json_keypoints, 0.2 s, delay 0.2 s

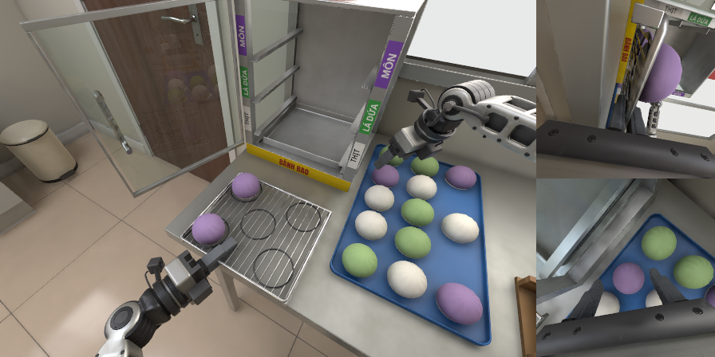R 570 -315 79, 31 14 -94, 40 -92 0, 77. L 359 78 29, 69 -72 1, -1 0 100, 5. Base. Head 0 47. Camera 120 0 491, 68 0 -73, 0 -100 0
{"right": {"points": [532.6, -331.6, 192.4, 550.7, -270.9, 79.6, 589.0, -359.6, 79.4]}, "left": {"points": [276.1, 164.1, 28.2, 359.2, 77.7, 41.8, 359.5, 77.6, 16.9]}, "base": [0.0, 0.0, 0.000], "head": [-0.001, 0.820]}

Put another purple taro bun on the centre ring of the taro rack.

{"right": {"points": [531.8, -331.2, 189.0, 549.8, -269.3, 76.2, 589.1, -360.9, 76.2]}, "left": {"points": [276.3, 164.0, 28.3, 359.3, 77.6, 40.8, 359.7, 77.4, 20.8]}, "base": [-0.3, 0.0, 0.000], "head": [-0.004, 0.819]}
